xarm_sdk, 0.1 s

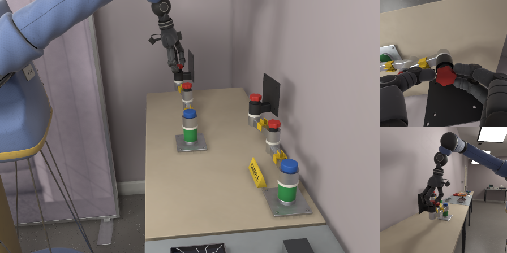R 686 215 205, 20 -3 -98, 31 95 3, 33, tips 0 -27 157, 15 27 159, -15 30 160. Base. Camera 447 -1354 712, 16 88 -44, 98 -19 -3
arm.set_servo_cartesian([685.8, 215.4, 205.3, 178.0, 11.8, 161.3])
arm.set_gripper_position(184)
arm.move_thumb(0.0, -26.6, 157.3)
arm.move_index(15.2, 27.5, 158.9)
arm.move_middle(-15.2, 30.3, 159.7)
base.move(0.0, 0.0, 0.0)

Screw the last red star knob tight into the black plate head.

arm.set_servo_cartesian([685.2, 215.2, 206.4, 183.4, 11.5, 187.8])
arm.set_gripper_position(190)
arm.move_thumb(0.0, -27.0, 157.3)
arm.move_index(15.2, 27.4, 158.6)
arm.move_middle(-15.2, 29.5, 159.2)
base.move(0.0, -0.1, 0.0)
